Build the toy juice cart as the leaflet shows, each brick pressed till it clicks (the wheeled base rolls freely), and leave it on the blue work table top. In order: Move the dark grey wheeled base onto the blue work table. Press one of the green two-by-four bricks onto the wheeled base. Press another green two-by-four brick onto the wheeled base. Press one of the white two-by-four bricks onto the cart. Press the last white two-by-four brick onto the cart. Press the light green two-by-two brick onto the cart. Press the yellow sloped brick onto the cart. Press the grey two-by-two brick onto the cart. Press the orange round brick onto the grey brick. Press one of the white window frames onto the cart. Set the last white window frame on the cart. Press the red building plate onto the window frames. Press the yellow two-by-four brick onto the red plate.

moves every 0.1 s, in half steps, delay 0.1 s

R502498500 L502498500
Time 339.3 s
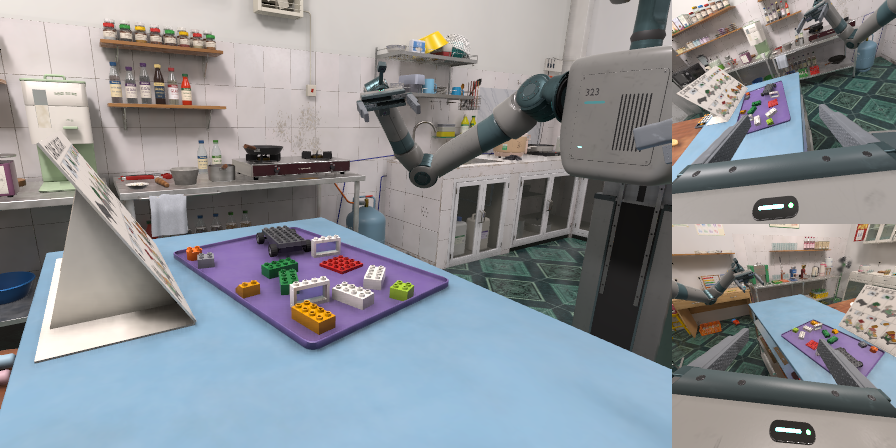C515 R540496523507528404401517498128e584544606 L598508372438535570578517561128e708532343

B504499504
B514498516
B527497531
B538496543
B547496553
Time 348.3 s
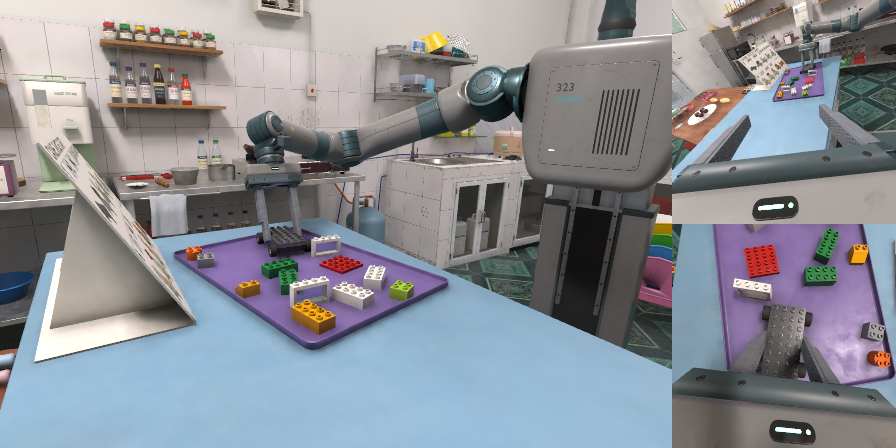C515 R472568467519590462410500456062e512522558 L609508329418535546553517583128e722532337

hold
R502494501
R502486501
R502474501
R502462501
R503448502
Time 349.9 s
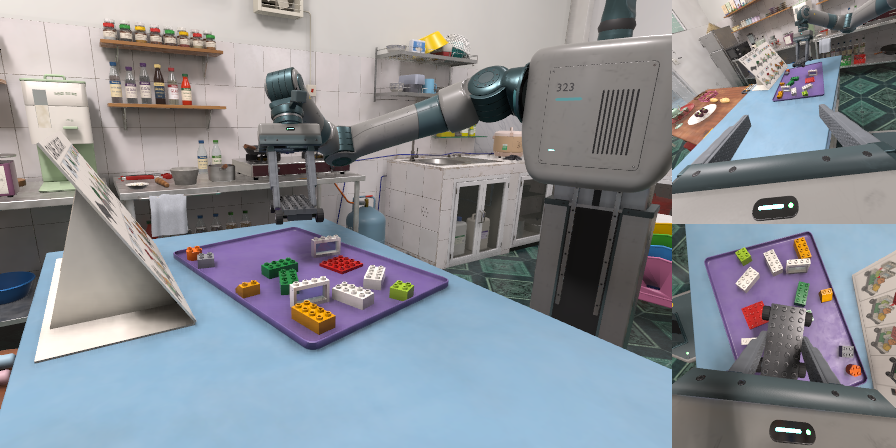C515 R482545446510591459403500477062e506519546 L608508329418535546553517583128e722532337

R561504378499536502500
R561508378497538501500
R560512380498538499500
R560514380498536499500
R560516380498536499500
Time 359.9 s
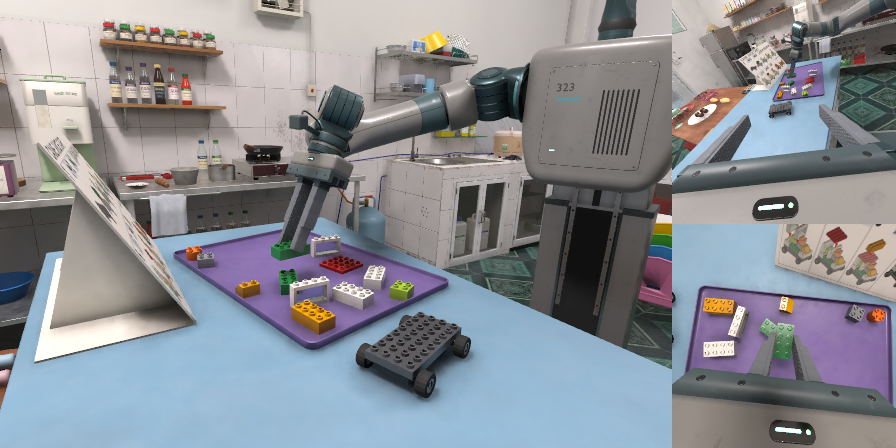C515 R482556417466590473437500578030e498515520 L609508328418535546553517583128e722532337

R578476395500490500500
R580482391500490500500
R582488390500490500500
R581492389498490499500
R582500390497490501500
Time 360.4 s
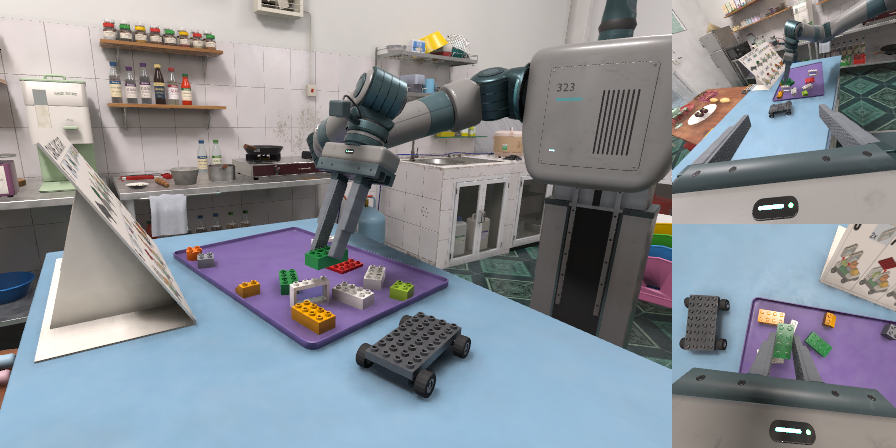C515 R499552393469591471432500573030e499516494 L609508328418535546553517583128e722532337

R580506391497490501500
R578514394499490502500
R574520401498490499500
R563524416498492499500
R552526433498494499500
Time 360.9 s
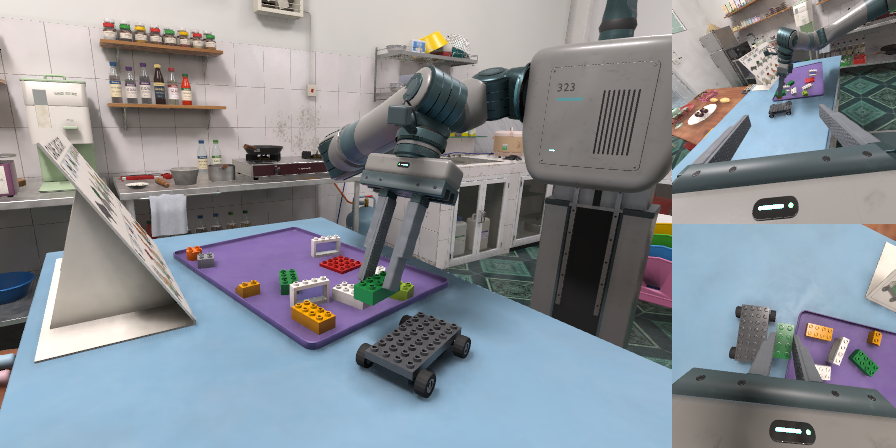C515 R516555369471591469426500568030e507518469 L609508328418535546553516583128e722532337

R535524453
R525520468497496501500
R513514485
R505508496
R502504501500500500500
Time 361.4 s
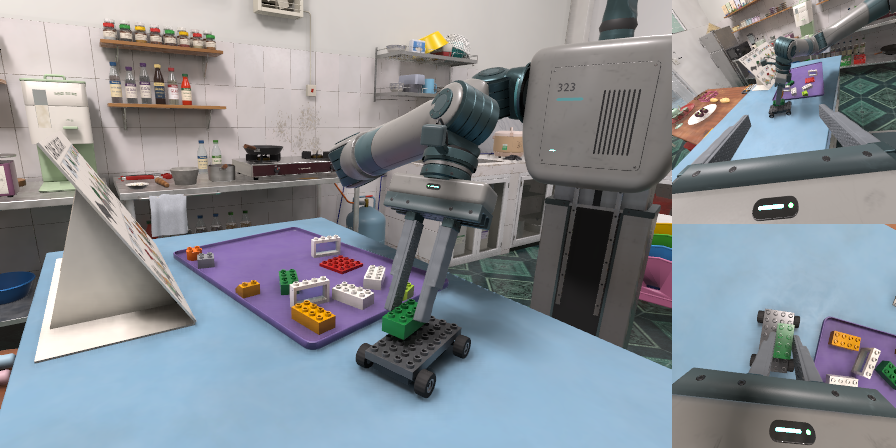C515 R523560360472590467424500566030e513521459 L609508328418535546553517583128e722532337

hold
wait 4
R498496503
hold
hold
R500498504
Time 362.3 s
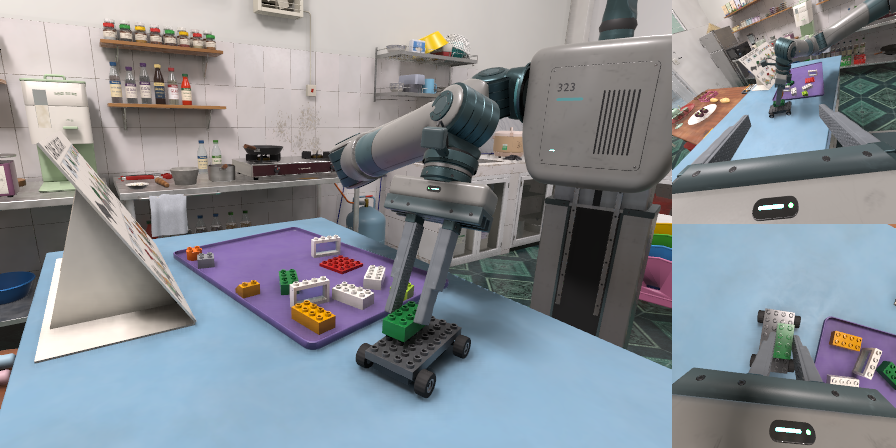C515 R523560360472590468424500566030e513521459 L609508328418535546553517583128e722532337

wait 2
R501502503
R499504502
R498506503
R497504505
R501502503
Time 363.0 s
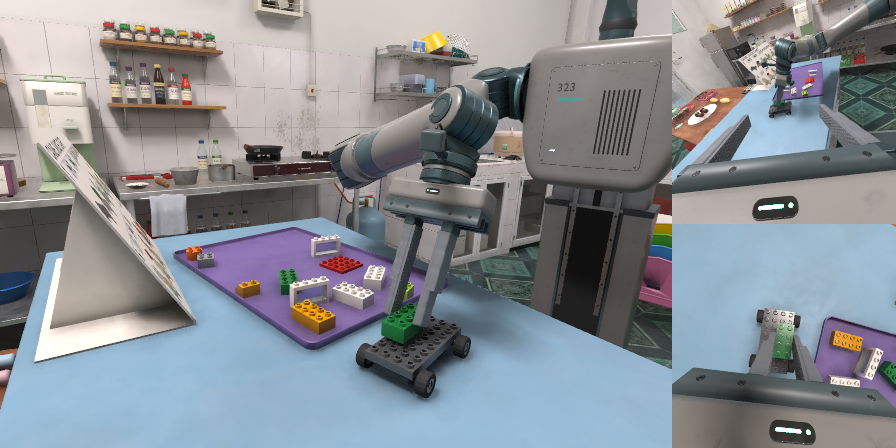C515 R522561360472590468425500566030e513521460 L609508328418535546553517583128e722532337

R504500500
R504500500
R501504503
R499516502501500498500
R497528501502500497500
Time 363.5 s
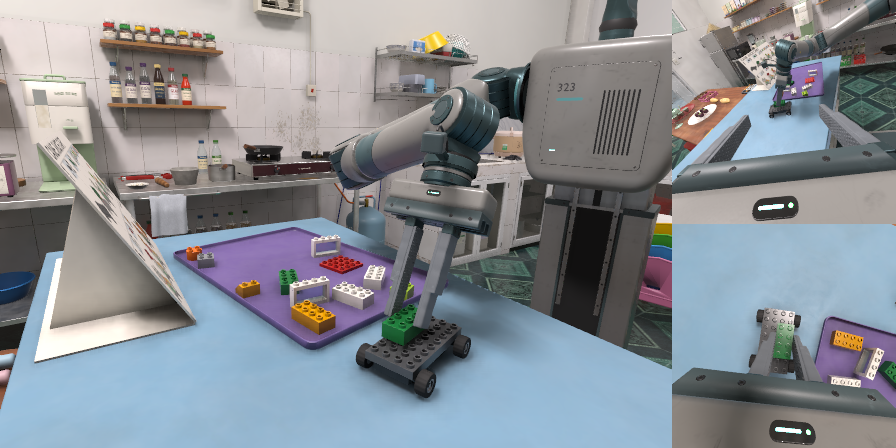C515 R522561360471590468425500566030e513522459 L609508328418535546553517583128e722532337

R497530501
hold
R501520503
R502512505503500499500
R503506506
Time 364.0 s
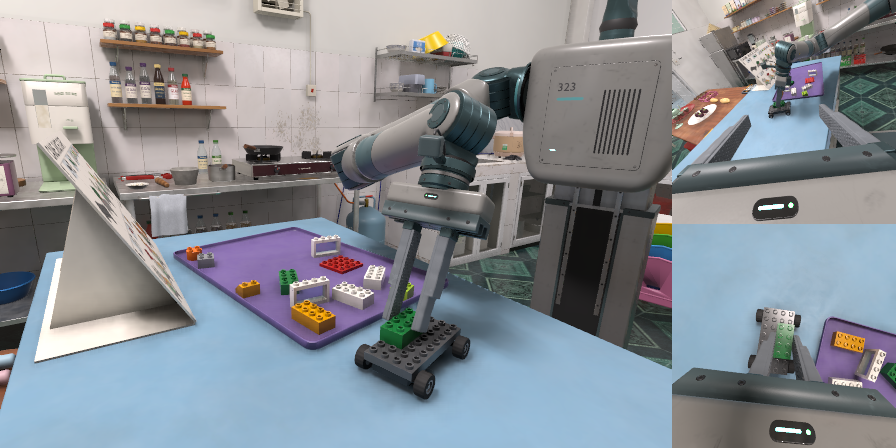C515 R522562360472590467425500566030e514522460 L609508328418535546553517583128e722532337

R503500506500500500500
R503498506
hold
hold
hold
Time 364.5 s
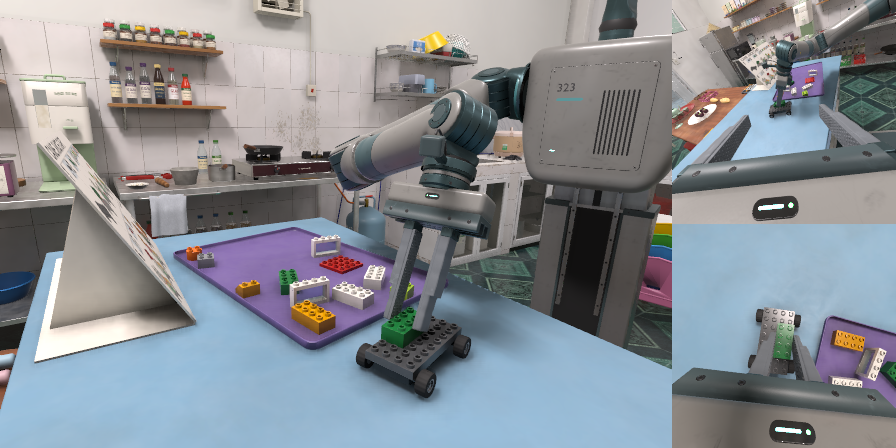C515 R522562360472590467425500566030e513522460 L609508328418535546553517583128e722532337

hold
hold
R499498502500500500514
hold
hold
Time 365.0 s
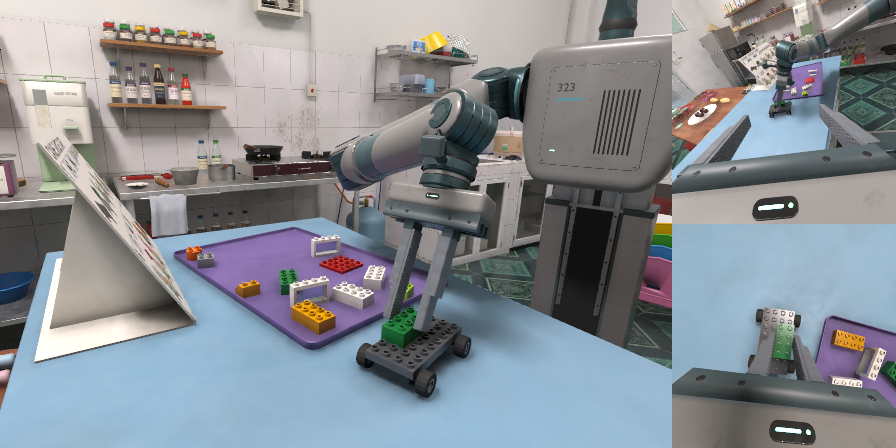C515 R522562360472590467425500566044e513522460 L609508328418535546553517583128e722532337

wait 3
R496492507500502500538
R491482516500504500500
R480466528500508500500
R469450540500514500500
R456434553500520500500e472460526
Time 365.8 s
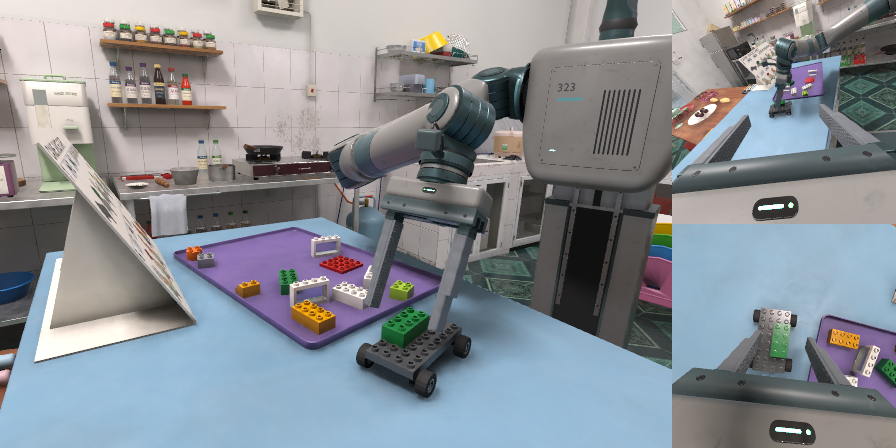C515 R521560362471590468426500567082e512521461 L609508328418535546553517583128e722532337

R447424566500524500500e460434535
R434426580500530500500e451418550
R426436591500534500500e451420562
R421454600500536500500e456434574
R416470604500538500500e462446580
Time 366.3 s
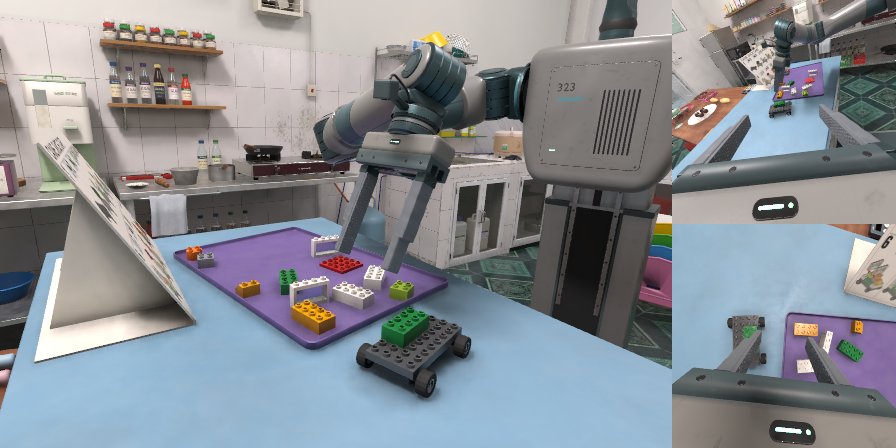C515 R508545377465590474441500580082e503508471 L609508328418535546553517583128e722532337

R415492606501538498500e470470582
R417512603501538498500e478494580
R424536599503536499500e486512575
R428550591502534501500
R441554577502528501500
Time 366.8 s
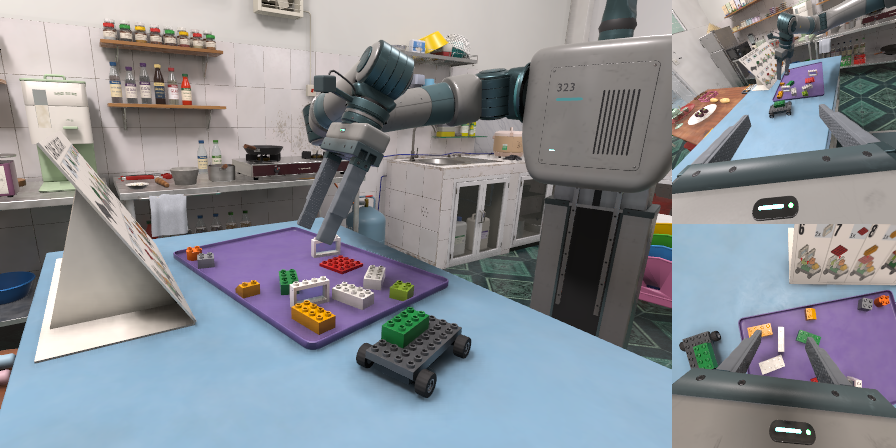C515 R490545399460590485466500594082e496502489 L609508328418535546553517583128e722532337

R453552563500522500500
R467540543499516502500
R480528528500510500500
R489512515
hold
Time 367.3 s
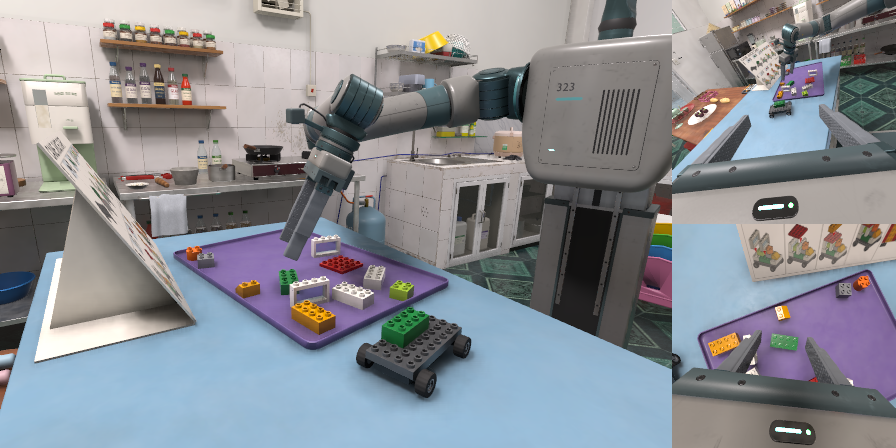C515 R480555411458590492481500598082e496506500 L609508328418535546553517583128e722532337

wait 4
R502500501
hold
hold
hold
R501506503
R501516503499500502500
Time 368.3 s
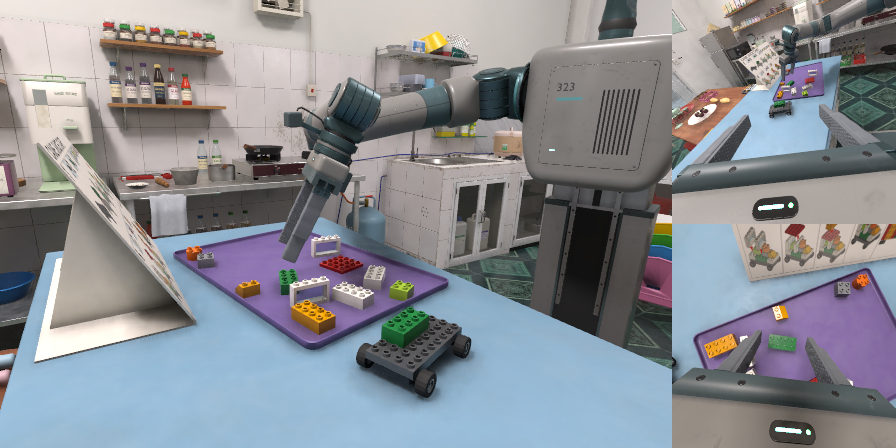C515 R480556412458590493482500598082e496507500 L609508328418535546553517583128e722532337

R501534503
R501548503
R501554503
R501552503
R502540501
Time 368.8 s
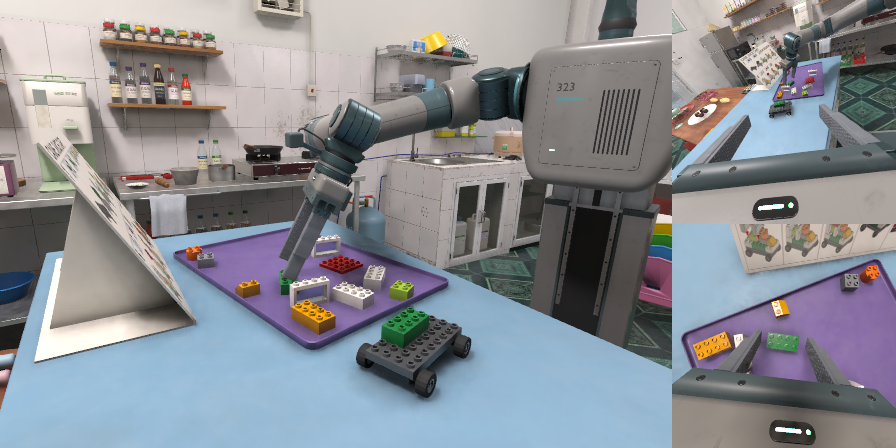C515 R480565412457590492482500598082e497511501 L609508328418535546553517583128e722532337

R502526501
hold
hold
hold
R499498502500500500470
hold
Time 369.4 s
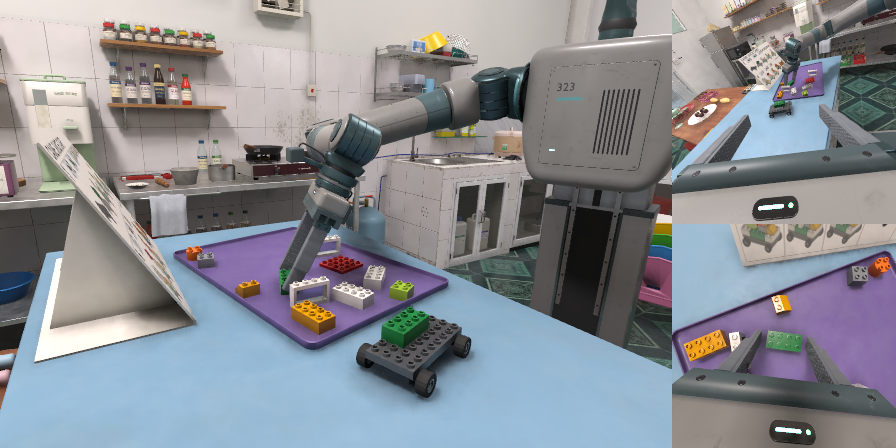C515 R480569411457590492482500598082e498514501 L609508328418535546553517583128e722532337

hold
R501498503
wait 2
R501494503
R501488503
R502476501500498500500
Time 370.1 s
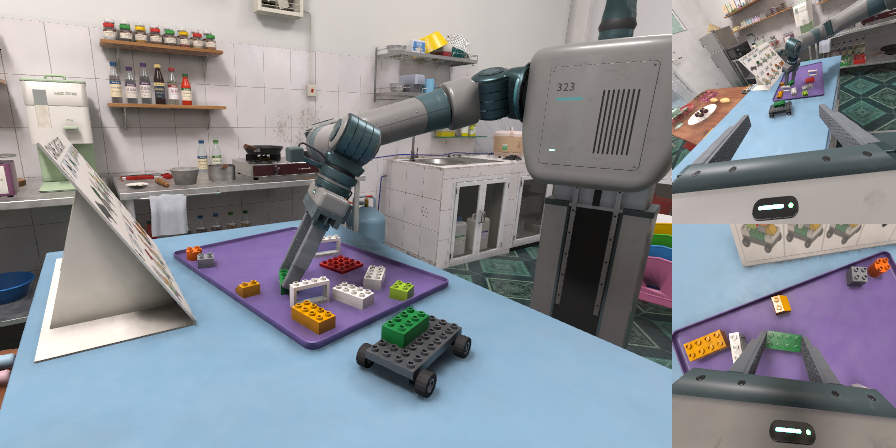C515 R480569412457590492482500598062e498514501 L609508328418535546553517583128e722532337

R503466499500496500500
R506458494500492500500
R511454488500486500500
R518456480500478500500
R523458472500470500500
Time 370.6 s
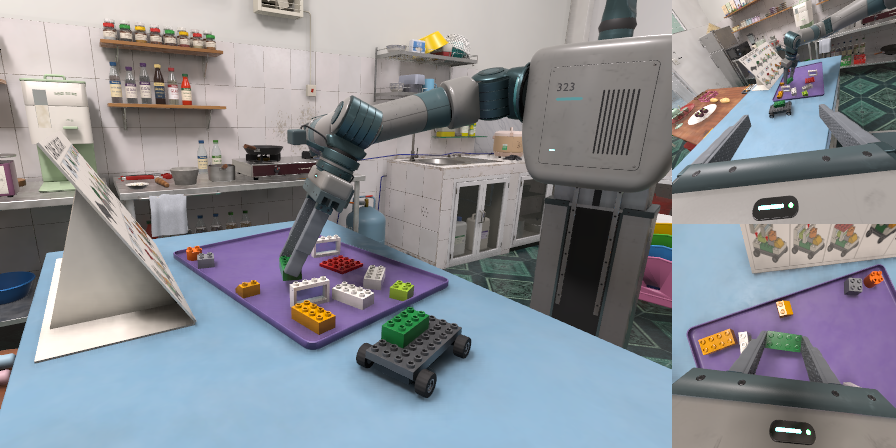C515 R481561410457590490476500597062e497510501 L609508328418535546553517583128e722532337

R527464465500462500500
R531470460498458499500
R535474458498454499500
R535478458498454499500
R536480456500452500500e498484487
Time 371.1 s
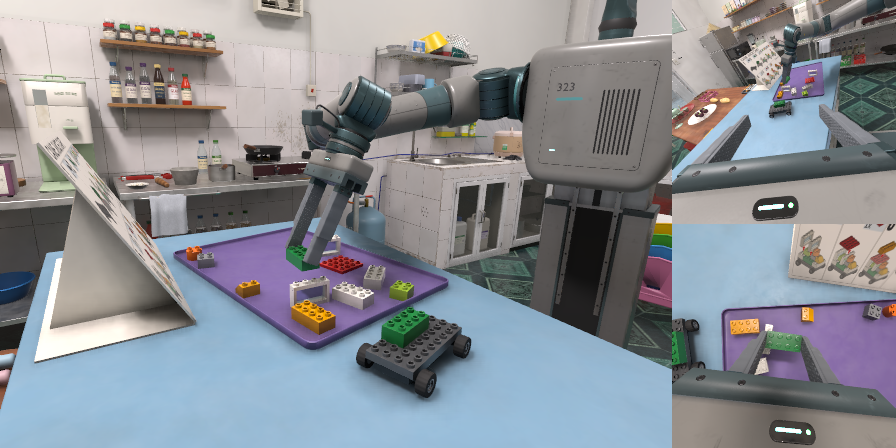C515 R487555401463590478448500585062e496507499 L609508328418535546553517583128e722532337

R536482456500452500500
R538484457500452500500
R537488459498454499500
R537490459498454499500
R537492459498452499500
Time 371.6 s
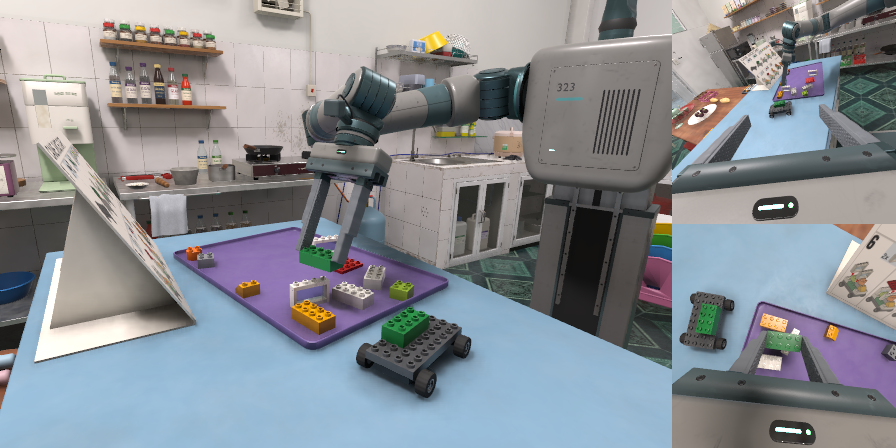C515 R495551391473590466421500561062e496504497 L609508328418535546553517583128e722532337

R540492458498452499500
R540494458500452500500
R539494460500452500500
R539494460500452500500
R539494460498452499500
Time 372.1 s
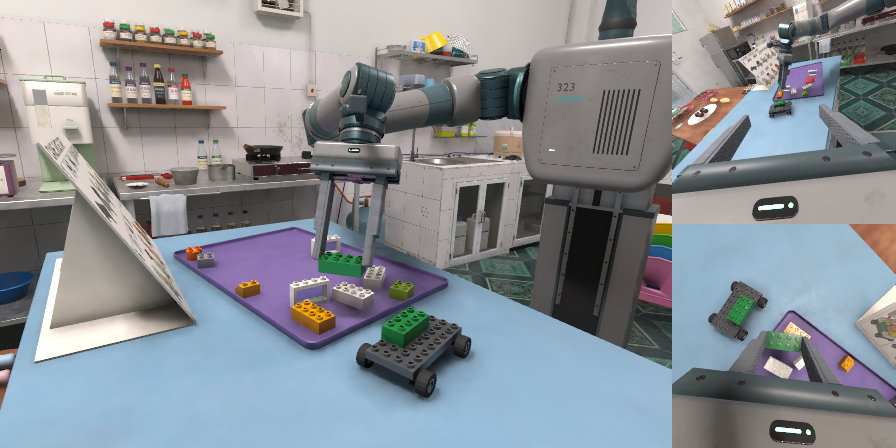C515 R504550382487590459404500529062e496503493 L609508328418535546553517583128e722532337

R539494460498454499500
R538494462498454499500
R539496462498454499500
R539498462498452499500
R539500462499452502500
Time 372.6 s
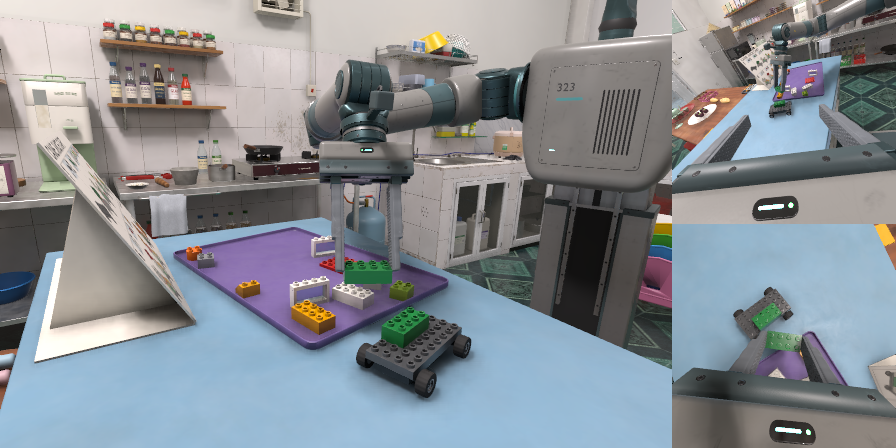C515 R512550373503590457400500493062e498503486 L609508328418535546553517583128e722532337

R538502464499452502500
R538504464500454500500
R538506464498454499500
R538508464498454499500
R538510464500454500500
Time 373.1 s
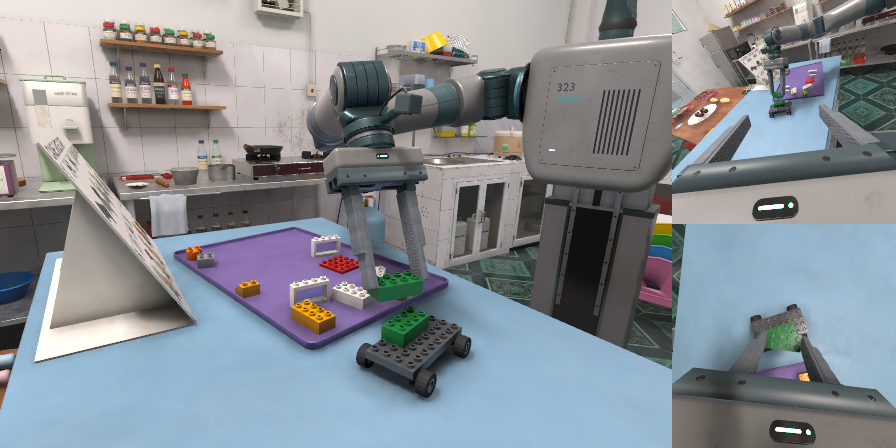C515 R521551364519590460410500457062e501504476 L609508328418535546553517583128e722532337

R537510466499454502500
R533510470499458502500
R530512475499464502500
R524510481500472500500
R517510486500478500500
